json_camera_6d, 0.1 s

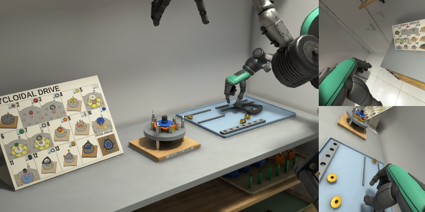R 318 -24 2145, -10 94 32, -95 1 -30, 15, tips 15 25 125, 15 68 125, 6 43 75, -10 40 66, -21 40 59. L 52 -208 1198, 0 94 33, 100 -1 2, 96, tips 15 12 123, 21 -106 124, 4 -106 125, -13 -107 122, -28 -104 102. Base. Camera 1572, 0 -94 -34
{"right": {"position": [0.318, -0.024, 2.145], "rotation": [0.288, 0.336, -0.897, -0.953, 0.005, -0.304], "gripper": 0.015, "thumb": [0.015, 0.025, 0.125], "index": [0.015, 0.068, 0.125], "middle": [0.006, 0.043, 0.075], "ring": [-0.010, 0.040, 0.066], "little": [-0.021, 0.040, 0.059]}, "left": {"position": [0.052, -0.208, 1.198], "rotation": [-0.027, -0.332, 0.943, 1.000, -0.010, 0.025], "gripper": 0.096, "thumb": [0.015, 0.012, 0.123], "index": [0.021, -0.106, 0.124], "middle": [0.004, -0.106, 0.125], "ring": [-0.013, -0.107, 0.122], "little": [-0.028, -0.104, 0.102]}, "base": [0.000, 0.000, 0.000]}

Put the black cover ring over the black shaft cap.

{"right": {"position": [0.350, -0.024, 2.182], "rotation": [0.394, 0.333, -0.856, -0.913, 0.036, -0.406], "gripper": 0.015, "thumb": [0.014, 0.025, 0.124], "index": [0.015, 0.068, 0.125], "middle": [0.006, 0.043, 0.075], "ring": [-0.011, 0.040, 0.066], "little": [-0.022, 0.040, 0.059]}, "left": {"position": [0.052, -0.208, 1.198], "rotation": [-0.027, -0.331, 0.943, 1.000, -0.010, 0.025], "gripper": 0.096, "thumb": [0.015, 0.012, 0.123], "index": [0.021, -0.106, 0.124], "middle": [0.004, -0.106, 0.125], "ring": [-0.013, -0.107, 0.122], "little": [-0.028, -0.104, 0.102]}, "base": [0.000, 0.000, 0.000]}
